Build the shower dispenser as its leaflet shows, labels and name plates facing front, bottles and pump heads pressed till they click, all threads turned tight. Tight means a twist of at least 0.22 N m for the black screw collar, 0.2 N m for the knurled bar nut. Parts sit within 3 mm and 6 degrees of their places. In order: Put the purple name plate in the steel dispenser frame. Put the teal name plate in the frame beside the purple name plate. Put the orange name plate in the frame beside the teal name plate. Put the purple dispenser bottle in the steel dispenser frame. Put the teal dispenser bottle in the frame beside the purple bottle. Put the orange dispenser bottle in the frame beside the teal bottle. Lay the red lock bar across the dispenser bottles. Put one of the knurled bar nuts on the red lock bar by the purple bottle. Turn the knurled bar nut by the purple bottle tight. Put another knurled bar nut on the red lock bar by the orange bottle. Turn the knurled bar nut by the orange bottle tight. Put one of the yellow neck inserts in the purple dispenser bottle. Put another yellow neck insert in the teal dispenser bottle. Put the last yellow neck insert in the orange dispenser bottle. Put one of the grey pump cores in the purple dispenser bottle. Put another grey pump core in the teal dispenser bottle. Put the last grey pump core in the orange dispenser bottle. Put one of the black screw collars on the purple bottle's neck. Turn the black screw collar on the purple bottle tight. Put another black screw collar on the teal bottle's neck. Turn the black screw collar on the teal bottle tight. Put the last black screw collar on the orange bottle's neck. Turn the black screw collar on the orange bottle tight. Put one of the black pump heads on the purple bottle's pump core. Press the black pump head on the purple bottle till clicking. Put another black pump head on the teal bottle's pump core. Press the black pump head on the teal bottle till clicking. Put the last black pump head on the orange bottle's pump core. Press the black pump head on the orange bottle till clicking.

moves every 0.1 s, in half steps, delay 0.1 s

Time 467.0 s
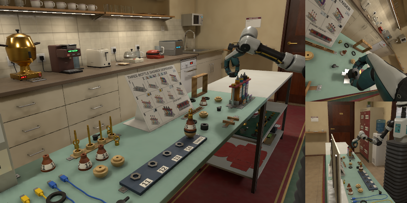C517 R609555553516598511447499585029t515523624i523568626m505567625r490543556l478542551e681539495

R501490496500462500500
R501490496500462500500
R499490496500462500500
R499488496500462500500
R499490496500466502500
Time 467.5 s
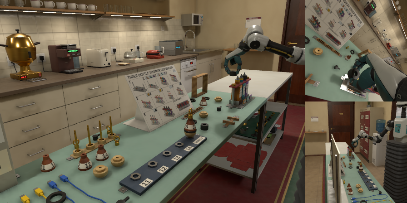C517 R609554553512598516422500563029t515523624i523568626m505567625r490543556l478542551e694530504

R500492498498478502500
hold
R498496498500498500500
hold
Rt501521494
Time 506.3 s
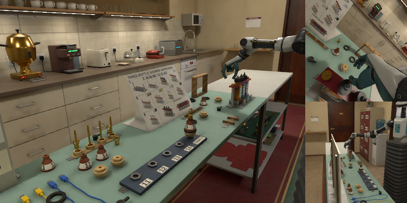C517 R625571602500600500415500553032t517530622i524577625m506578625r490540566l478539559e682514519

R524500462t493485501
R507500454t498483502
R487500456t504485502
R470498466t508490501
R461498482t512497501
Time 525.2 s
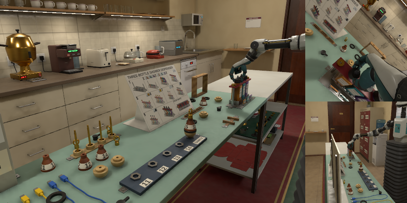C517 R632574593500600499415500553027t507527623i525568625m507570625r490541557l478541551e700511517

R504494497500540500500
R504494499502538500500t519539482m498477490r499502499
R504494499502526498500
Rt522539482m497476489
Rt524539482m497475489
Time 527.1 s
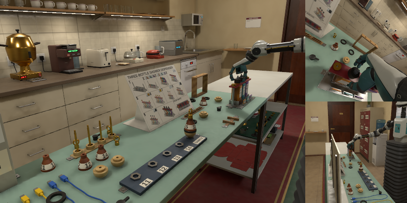C517 R632572593500600500430500571052t514513624i524580626m507580625r490541563l479539558e703513516

R488448488500496500500m499499500r500501503l500499502
R465444473500490500500r500500502l500500502
R438462455500482500500l500500501
R417490440500478500500
R410524436500474500500r500499501
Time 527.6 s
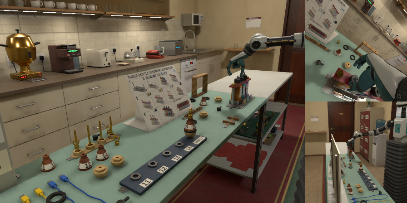C517 R622564586500600500423500563050t515514624i524579626m506580625r490541565l479539559e701512517

R415550437500474500500
R426570441500472500500
R436584444500472500500
R445588448502474500500
R450588451502476500500
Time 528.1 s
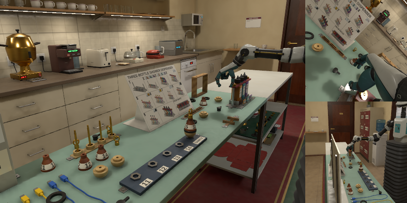C517 R603584570500600500409500542050t515514624i524579626m506580625r490540566l479539559e683531506

R457586458500478500500
R467578471500482502500
R481564481500486502500
R492550491
R499530496502496500500
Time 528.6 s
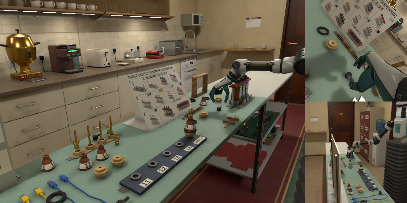C517 R596602565500600500405500530050t515514624i524579626m506580625r490540566l479539559e671536500

hold
R502498498
hold
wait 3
R500496500
hold
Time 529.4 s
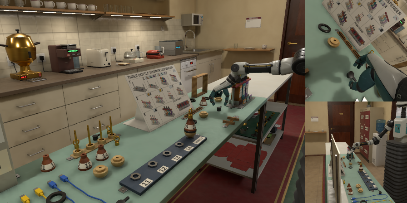C517 R597603565500600501405500530050t515514624i524579626m506580625r490540566l479539559e669536499

hold
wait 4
R499510496t501504500i500498500m500498500
R499524494t501517498i499491499m500492498r500500498l500500498
R499528494t500504500i499496500m500498500r499500500l501500500
R501522496t501517497i499489498m500491498r500500498l500500499
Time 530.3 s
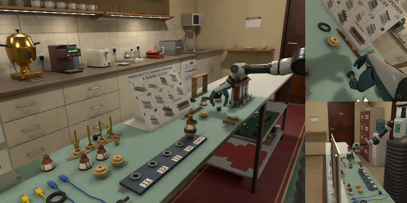C517 R596606565500600501405500530035t515524624i523574625m506575624r490540565l478539559e667536499

R500510498t500495501i500501500m500500501r500500501l500500501
Rl500500501
R502496498
hold
hold
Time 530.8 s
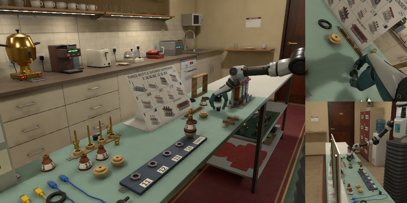C517 R596609565500600501405500530038t515521624i523574625m506574625r490540566l478539560e666536499

Rt500505500i500495500m500495500
hold
Rt500505500i500495500m500495500
Rt500504500i500495500m500495500
Rt500504500i500495500m500495500
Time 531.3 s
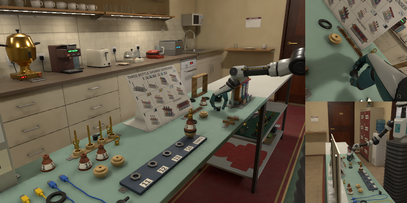C517 R596609565500600501405500530028t515525624i523569625m506569625r490540566l478539560e666536499

Rt500504500i500495500m500495500
Rt500504500i500495500m500495500
Rt499500500i500499500m500499500
Rt500505499i500498499m500498499l500500499
Rt500510497i500497498m500497498r500500497l501500497
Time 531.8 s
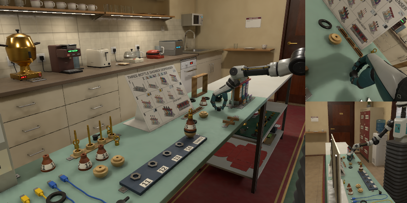C517 R596609565500600501405500530021t515528625i524564626m506564626r490540566l478539559e666536499

R500484498t501511497i499496499m500496498
R499464496t501511497i499495499m500495498r500500497l501501497
R502438498500504500500t501509498m500494498r500500497l501501497
R504416499500510500500
R509400505500520500500r500500497l500500498
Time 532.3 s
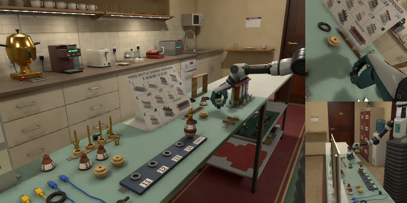C517 R596601565500600501405500532019t515529624i523563625m506564625r490540561l479540555e672536500

R516398514498530500500
R524404524498538500500t501510497r500501497l500500498
R532416535500540500500
R539426542500542500500
R544436548500540500500r500501498l500501499
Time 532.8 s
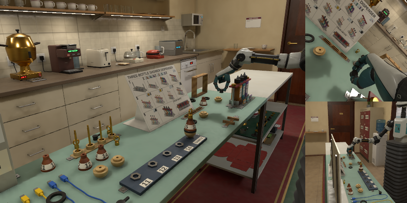C517 R602578571500600501418500557019t516529624i523563625m506564625r490541558l479540552e683532505

R545442549500540500500
R542444548500540500500
R544448546500540500500r499501499l500501499
R544448546500540500500
R546450547500542500500
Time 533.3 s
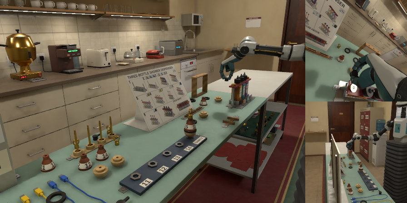C517 R613565584500600500442500582019t516529624i523563625m506564625r490542556l478542551e688524511

R548452549500542500500
R550458549500542500500
R552462548500540498500
R555464550500540498500
R561468551502540500500
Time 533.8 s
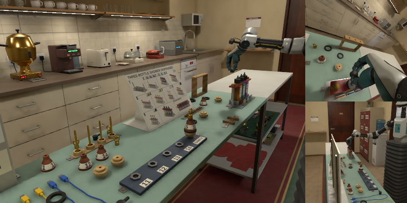C517 R626554598500600500478500597019t516529624i523563625m506564625r490542556l478542551e688518516

R563474553502540500500
R567482552500540500500
R570486554500540500500
R574488555500540500500
R571498551502538498500
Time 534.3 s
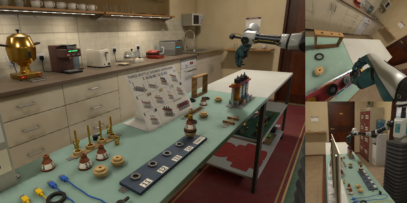C517 R641551611499600500509500600019t516529624i523563625m506564625r490542556l478542551e685513519

R560512543502534498500
R541528526502526498500
R520534511502516500500
R504530499500508500500
hold
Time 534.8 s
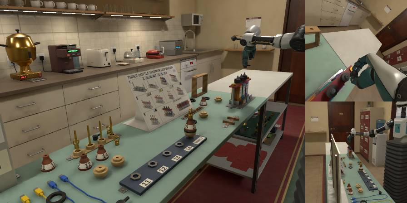C517 R652557619500600500532500595019t516529624i523563625m506564625r490542556l478542551e676512520

hold
hold
R503496495502500500500
hold
R501496496
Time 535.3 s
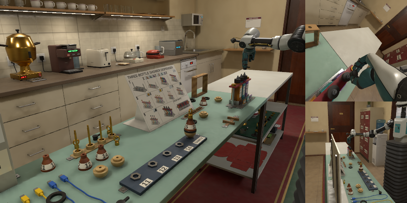C517 R652558619500600500532500595019t516529624i523563625m506564625r490542556l478542551e676512520

hold
hold
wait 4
R503496493
hold
R503494493
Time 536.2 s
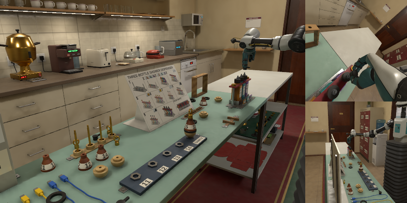C517 R652558619500600500532500595019t516529624i523563625m506564625r490542556l478542551e676513520

hold
hold
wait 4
R497506494500502500500
R495516495
R495520495
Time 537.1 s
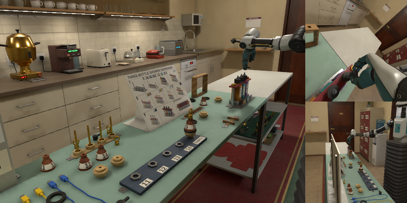C517 R652560619500600500533500595019t516529624i523563625m506564625r490542556l478542551e675513519

R499512496
R501508496
R503504495
R503504495
R501502496
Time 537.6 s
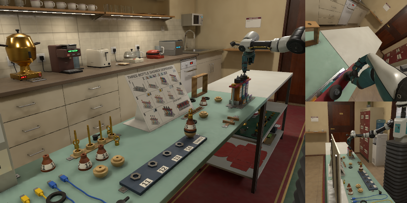C517 R652563619500600500533500595019t516529624i523563625m506564625r490542556l478542551e674514519

hold
hold
hold
R501500494500502500500t501507499m500496499r500501500
R501504494t501506499i500496499
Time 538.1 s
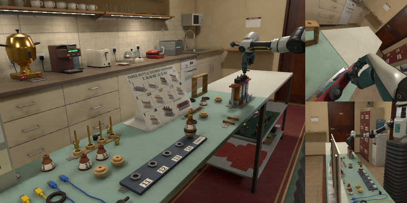C517 R652564619500600500533500594019t516529624i523563625m506564625r490543556l478542551e673514519

Rt501505499i500497499m500497499r500500501l501499501
R499498496r500499502l501499502
Rt500505499r500499502
Rt500504499m500498499r500500502l500500502
Ri499498499r500500502
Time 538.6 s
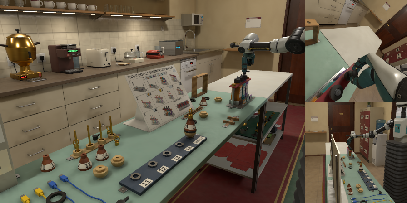C517 R652564619500600500533500594020t515528624i524563625m506564625r490542559l478541553e672514519

Rl500499502
Rr500499502
Rt500502500i500499500m500499500r500500501l501500500
Rt500500501i501500500m500500501r500500499l500501499
Rt500498500i500502500m500502500
Rt500496500i500504500m500504500
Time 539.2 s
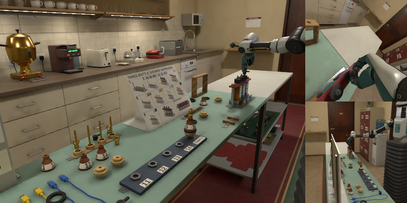C517 R651564619500600500533500594021t515527625i524564625m506564626r490542560l478541554e672514519

Rt500494499i500506500m500507499r500500501l500500501
Rt500496500r500499504l501498503
Ri500503500m500503500r500499505l501499503
Rr500499505l500500502
R503492495r500500502l500500502
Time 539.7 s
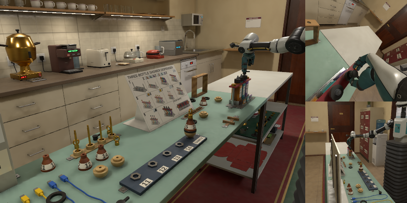C517 R651565619500600500533500594033t515522625i524570625m506571625r490540563l479540557e672514519

R501486496r500500502l501499503
R502480498l501499502
R500478500t500501500
R500480502500494500500
R501488504500482500500
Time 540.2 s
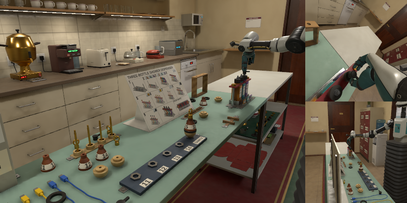C517 R651562620500600500532500595033t515523625i524570625m506571625r490540566l479539559e672513519

R501492506500470500500
R503494504500466500500
R501494504500466500500
R501494504500466500500
R501496504500466500500
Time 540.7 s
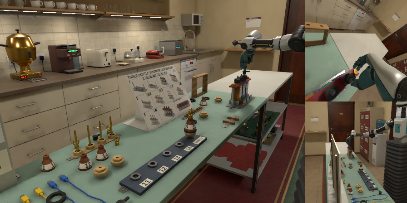C517 R651561622500600500508500600033t515523625i524570625m506571625r490540566l479539559e677511520

R501496504502466500500
R501494506502474502500
R501496508500486502500
R499498506
hold
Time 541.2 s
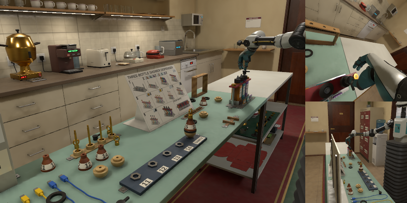C517 R651561625500600500487500599033t515523625i524570625m506571625r490540566l479539559e674507522

hold
hold
hold
Rt501500499
R501494492
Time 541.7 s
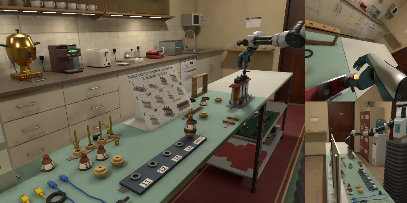C517 R651561625500600500487500599033t515523625i524570625m506571625r490540566l479539559e673507522

R500494490
R503494491
hold
hold
hold
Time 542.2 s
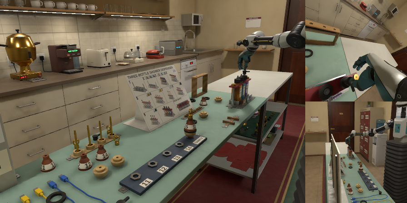C517 R651561625500600500487500599033t515523624i524570625m506571625r490540566l479539559e675508522

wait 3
R502494488500512500500t500498500i500502500m500501500
R503494481500526500500
R502496477500534498500
R503496479500534500500
R503494479500534500500
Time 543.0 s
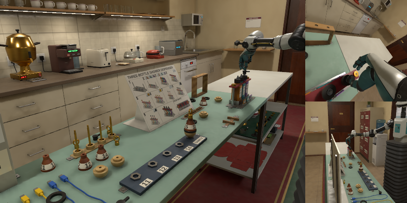C517 R651561622500600500507500600036t515521624i524572625m506572625r490540566l479539559e676511520

R503494479500534500500
R503496479500534500500
R503498481500532500500
R502502486500522498500
R501510492
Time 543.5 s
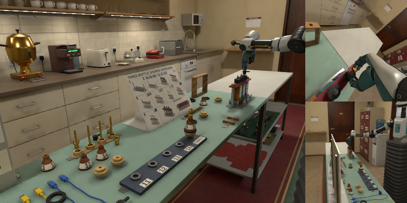C517 R652562619500600500534500594036t515521624i524572625m506572625r490540566l479539559e674513519

R501514494
R501510496
R501504496
hold
hold
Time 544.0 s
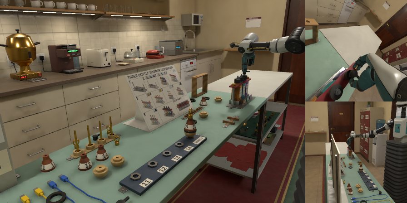C517 R652565619501600499534500594036t515521624i524572625m506572625r490540566l479539559e672514519

hold
hold
hold
R501496496
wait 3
Rt500504501i500496501m500495500
hold
Rt500504500i500495500m500495500
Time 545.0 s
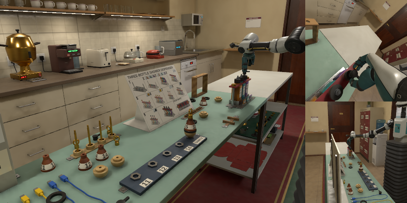C517 R652565619501600499534500594029t515524625i524569626m506568625r490540566l479539559e671513519

Rt500505500i500493500m500495500
Rt500505500i500493500m500495500
Ri500494500m500495500
Rt500501500m500499500
Rt500505499i499496499m500498499r500500499l500500499
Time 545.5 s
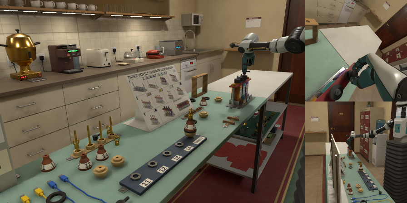C517 R652565619501600499534500594021t515527625i524563626m506564626r490540566l479539559e671513519

Rr500500497l500501498
R501494496i499497499
R501492496500508500500r500500497l500500498
R501494496502522500500l500500498
R499494494502526502500r500501498
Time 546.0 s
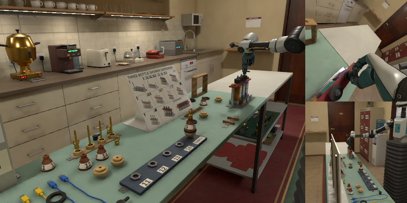C517 R652564619500600500540500592020t515528625i524562626m506563625r490540562l478540556e669512519

R499496494500518500500
R501494494500506500500
hold
hold
hold
